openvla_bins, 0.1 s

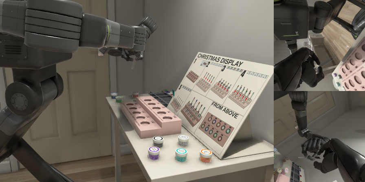R 0 -159 910, 23 43 88, -20 -86 47, 13, tips 15 27 124, 15 66 125, 6 44 74, -10 40 66, -21 39 60. L -9 -125 957, 21 84 -50, 96 -8 27, 0, tips 18 -35 106, 18 -57 108, 7 -44 64, -10 -42 57, -22 -41 52. Base. Camera 367, 0 -96 -26

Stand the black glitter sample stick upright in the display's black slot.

128 128 128 128 128 128 29 128 131 128 128 127 128 128 128 128 128 128 128 128 128 128 128 128 128 128 128 128 0 128 128 128 128 128 128 128 128 128 128 128 128 128 128 128 128 128 128
